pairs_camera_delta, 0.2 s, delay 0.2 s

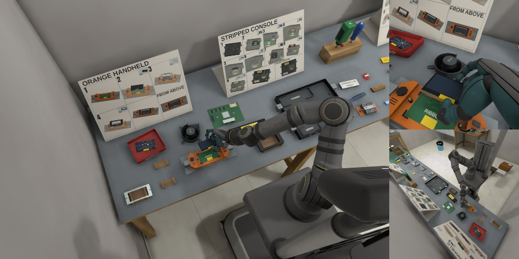R 62 64 1300, -48 64 60, -39 -77 51, 25, tips 15 15 91, 14 67 92, 5 37 53. Base. Camera 1244, -1 -46 -89

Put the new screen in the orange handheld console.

position x=-2 y=+40 z=+2 rotation rx=-0.6 ry=+1.1 rz=+0.8 grip=-14 thumb thumb_x=+0 thumb_y=+13 thumb_z=-4 index index_x=+1 index_y=-13 index_z=-5 middle middle_x=+0 middle_y=+0 middle_z=+1 | base forward=+0 left=+0 turn_left=+0.0
